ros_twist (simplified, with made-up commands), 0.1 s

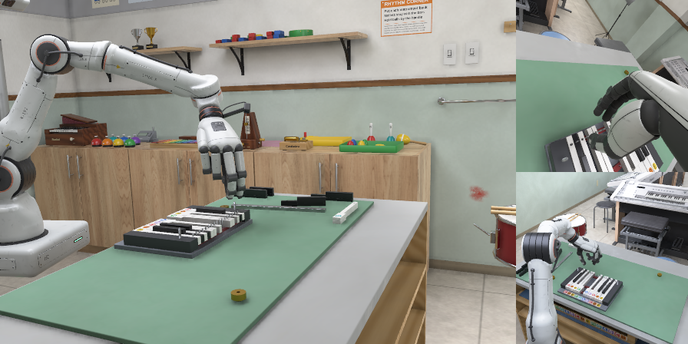R 686 33 123, 3 -1 -100, 46 -89 2, 35, tips 21 38 177, 34 95 178, 9 95 178, -14 57 94, -31 55 84. Base. Camera 1000 -1211 387, -19 97 -17, 98 18 -4

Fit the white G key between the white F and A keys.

twist: {linear: {x: 0.158, y: 0.177, z: 0.009}, angular: {x: 0.02, y: 0.04, z: 1.27}}
gripper: {position: 0.036}
thumb: {thumb_x: 0.000, thumb_y: 0.000, thumb_z: 0.000}
index: {index_x: 0.000, index_y: 0.000, index_z: 0.000}
middle: {middle_x: 0.000, middle_y: 0.000, middle_z: 0.000}
ring: {ring_x: 0.000, ring_y: 0.000, ring_z: 0.000}
little: {little_x: 0.000, little_y: 0.000, little_z: 0.000}
cmd_vel: {linear: {x: 0.000, y: 0.000}, angular: {z: 0.00}}
